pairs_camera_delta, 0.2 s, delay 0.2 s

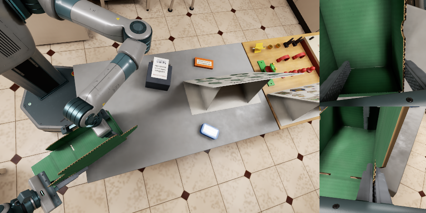R -312 253 655, 59 -30 75, 59 79 -15, 2. L -230 87 716, 1 27 96, -63 -75 21, 100. Base. Camera 769, 14 -29 -95

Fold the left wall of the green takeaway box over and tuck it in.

R: position x=+0 y=-1 z=+0 rotation rx=-0.3 ry=-0.2 rz=+0.0 grip=-2 | L: position x=+9 y=-23 z=-51 rotation rx=-9.9 ry=+3.9 rz=-7.3 grip=-1 | base forward=+0 left=+0 turn_left=+0.0
